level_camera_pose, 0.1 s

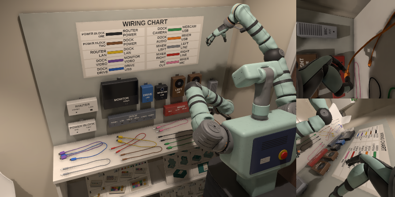R 397 316 1253, 12 85 52, -98 18 -7, 81, tips 13 -10 103, 18 89 104, 3 90 105. L 371 800 1205, -63 77 3, -1 3 -100, 5, tips 14 -27 91, 15 -51 91, 6 -38 52. Base. Camera 921, 0 48 88, 100 -1 0
R599579563512585552402518493081t500500500i500500500m500500500 L593700551437577503499503400005t500500500i500500500m500500500 B500500500

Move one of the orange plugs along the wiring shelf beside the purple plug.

L593700551437577503499503400000t502490495i501509495m500500499
